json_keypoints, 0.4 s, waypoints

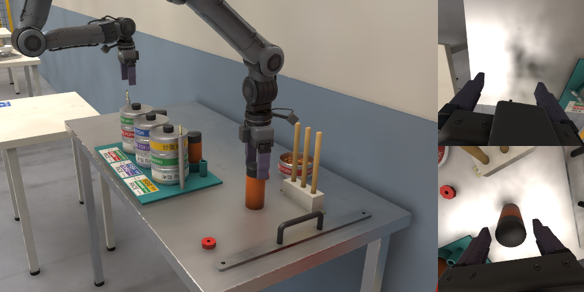R 351 -543 115, 0 0 -100, -20 -98 0, 76. L 257 296 180, 0 0 -100, 0 -100 0, 94. Base. Camera -196 -1390 583, 42 82 -38, 89 -46 0
{"right": {"points": [351.0, -542.6, 234.6, 360.3, -496.0, 114.4, 341.6, -589.8, 114.7]}, "left": {"points": [257.2, 296.1, 299.6, 257.2, 239.1, 179.5, 257.2, 353.1, 179.6]}, "base": [0.0, 0.0, 0.000]}

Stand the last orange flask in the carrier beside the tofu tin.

{"right": {"points": [350.8, -542.6, 222.5, 356.1, -515.0, 102.5, 345.0, -570.6, 102.6]}, "left": {"points": [256.9, 296.0, 299.5, 256.9, 239.0, 179.5, 257.0, 353.0, 179.5]}, "base": [-0.2, 0.1, 0.000]}
